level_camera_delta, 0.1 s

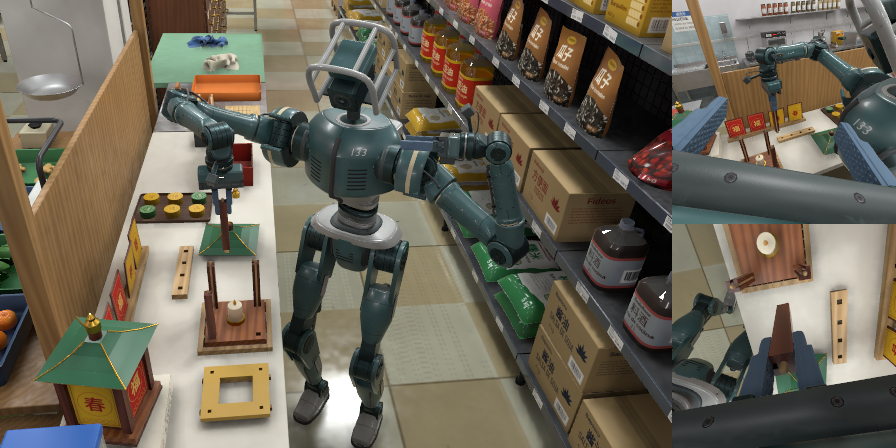R -265 831 1323, 0 100 0, -98 0 -18, 19. L 195 606 1290, -98 7 21, 22 32 92, 110. Base. Camera 1154, 2 55 84, 100 -4 0

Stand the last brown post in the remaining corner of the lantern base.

R512502485499482500490 B500500500
